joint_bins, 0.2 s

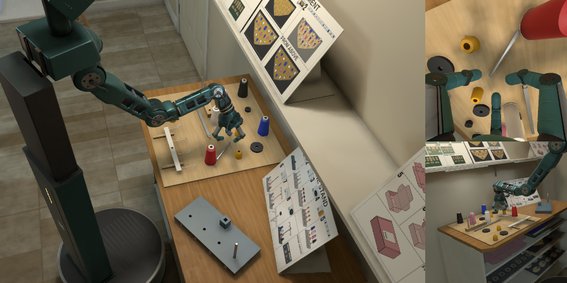R joints 17 33 69 -33 -79 -124, 556 -207 63, 0 0 -100, -30 96 0, 44, tips 0 -38 144, 23 13 137, -23 13 137. Torso joints 709. Base. Camera -396 -1073 1440, 48 48 -74, 74 -68 4

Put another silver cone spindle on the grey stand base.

128 128 128 128 128 128 54 128 134 125 127 127 127 129 127 127 128 128 128 128
